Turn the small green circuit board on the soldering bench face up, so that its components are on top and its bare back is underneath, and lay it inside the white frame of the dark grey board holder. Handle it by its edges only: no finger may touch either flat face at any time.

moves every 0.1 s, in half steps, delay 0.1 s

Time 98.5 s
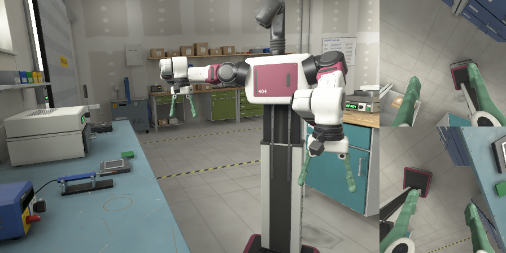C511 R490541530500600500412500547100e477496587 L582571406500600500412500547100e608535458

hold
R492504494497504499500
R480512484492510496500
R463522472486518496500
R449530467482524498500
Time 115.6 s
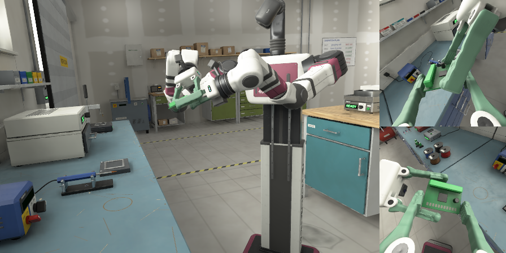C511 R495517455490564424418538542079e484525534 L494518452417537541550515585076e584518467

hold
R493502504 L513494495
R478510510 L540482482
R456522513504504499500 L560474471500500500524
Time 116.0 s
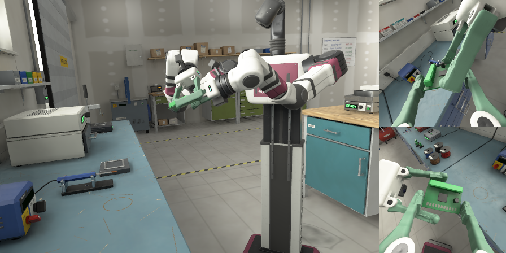C511 R493518455490564424418537542079e483525537 L496517451417537541549515586076e586520466

R431536515510512499500 L569470466
R417546516512518498500 L564472470500502500500
R412552519514522497500 L552476474
R413552525516522497500 L536482481
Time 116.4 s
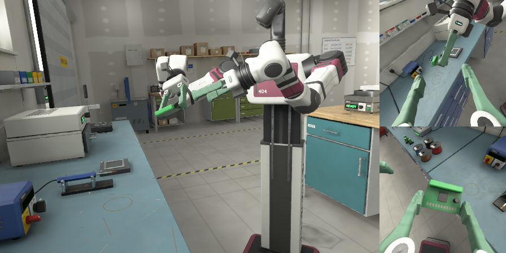C511 R480525458486569429422536551079e481525543 L508512444417538541549516586084e593522461

R415552529516520497500 L524488490
R417552535514520497500 L513494495
R419552540515520499500 L506498498
R422550545515520499500
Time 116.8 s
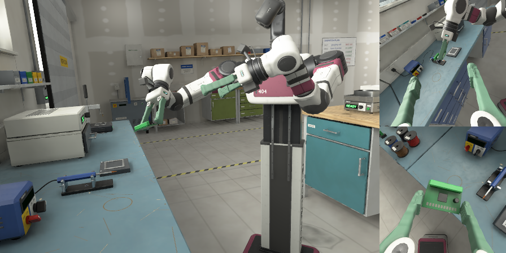C511 R459538465477578442433531567079e479524550 L514509441417538541550516585100e597521457

R426550550515520499500
R429548554515520499500
R431548559516520499500
R433546563516520499500
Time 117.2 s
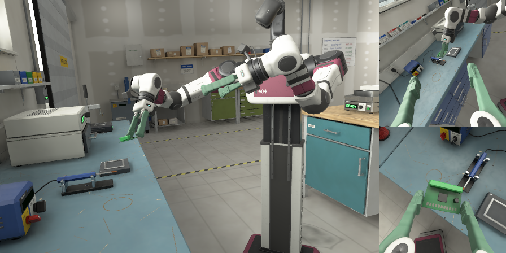C511 R445548475471584453443524578079e479524554 L514509441417537542550516585100e597521457

R436544566515518501500
R440542571515518501500
R443542574515518499500
R446540577516518499500
